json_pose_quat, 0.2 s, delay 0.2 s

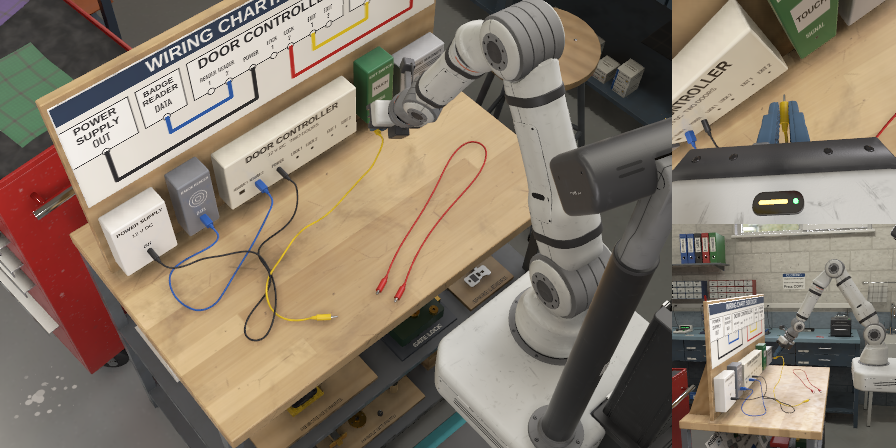R 608 -61 150, 58 0 -81, -41 -87 -29, 11. Base. Camera -303 753 1517, 46 -35 -81, -63 -77 -3
{"arm": {"position": [0.608, -0.061, 0.150], "rotation": [0.078, -0.920, 0.247, -0.295], "gripper": 0.011}, "base": [0.000, 0.000, 0.000]}

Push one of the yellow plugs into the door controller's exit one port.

{"arm": {"position": [0.637, -0.032, 0.103], "rotation": [0.099, -0.909, 0.117, -0.387], "gripper": 0.000}}
